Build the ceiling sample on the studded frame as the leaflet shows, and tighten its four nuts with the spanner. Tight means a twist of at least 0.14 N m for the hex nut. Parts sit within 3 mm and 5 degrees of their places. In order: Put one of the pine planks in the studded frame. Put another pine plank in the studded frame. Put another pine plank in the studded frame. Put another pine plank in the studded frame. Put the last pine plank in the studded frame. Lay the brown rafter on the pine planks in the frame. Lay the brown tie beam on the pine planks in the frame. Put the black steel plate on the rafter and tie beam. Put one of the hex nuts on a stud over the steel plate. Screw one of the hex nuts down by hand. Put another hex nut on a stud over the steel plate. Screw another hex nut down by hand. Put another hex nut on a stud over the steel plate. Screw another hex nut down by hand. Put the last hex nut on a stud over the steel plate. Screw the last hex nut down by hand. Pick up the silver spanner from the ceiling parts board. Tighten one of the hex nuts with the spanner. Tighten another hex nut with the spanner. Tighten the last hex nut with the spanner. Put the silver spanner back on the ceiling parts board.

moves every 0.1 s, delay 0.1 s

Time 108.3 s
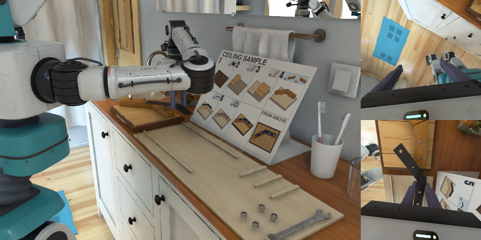C521 R493589519501600499591500542031e509542452 L337557544500600500591500458128e268516529

R471500545501496501500
R471500545501496500500e481493543
R473499542501496500500e479492540
R476499537501497500500e479496535
R483505526501498500500e485500523
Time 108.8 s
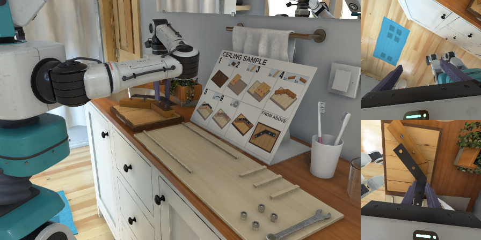C521 R478589543500600499587500548031e498540476 L337557544500600500591500458128e268516529

R491510515e492501511
R497507506e497503505
R499501502e499502502
Re500500500
hold
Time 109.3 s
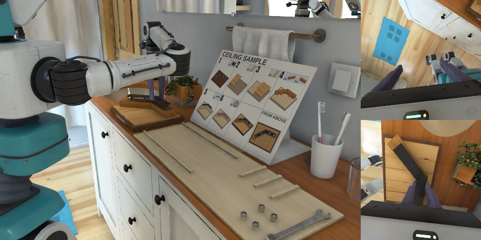C521 R474592549500600500587500549031e495541479 L337557544500600500591500458128e268516529

hold
R501501500
R501502500
R500504500
R500505500
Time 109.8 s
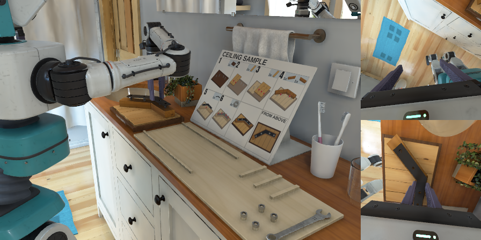C521 R474592549500600500587500549031e495541479 L337557544500600500591500458128e268516529

R500505500
R500504500
R500505500
R500505500
hold
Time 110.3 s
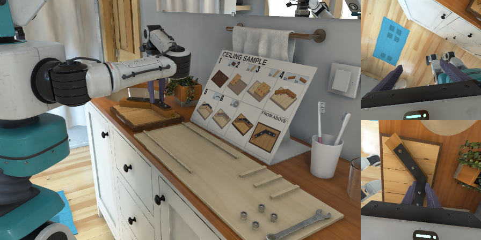C521 R474595549500600500587500550031e496543479 L337557544500600500591500458128e268516529

hold
R500501500500499500510
R500501500500499500508
hold
hold
R500499500
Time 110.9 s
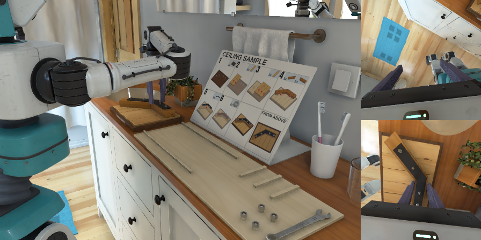C521 R474596549500600500586500550041e496543479 L337557544500600500591500458128e268516529

R500490499
R501480496500500500485
R507482480500498500500
R513490463500497500500
R517497453500496500500
